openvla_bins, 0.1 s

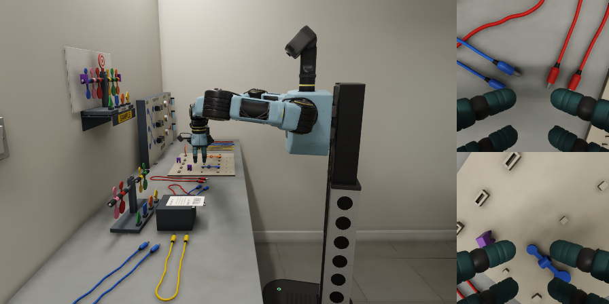R -145 -12 1599, -10 97 21, 71 -8 70, 25, tips 19 -20 109, 19 20 109, -19 20 109, -19 -20 109. L -122 49 1348, 0 97 24, -11 -24 96, 25, tips 19 21 109, 19 -20 109, -19 -20 109, -19 21 109. Base. Camera 470, 0 -97 -24

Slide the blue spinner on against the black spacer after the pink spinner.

128 128 128 128 128 128 57 128 128 128 128 128 128 128 128 128 128 128 128 128 128 128 128 128 128 57 128 128 128 128 128 128 128 128 128 128 128 128 132 108 123
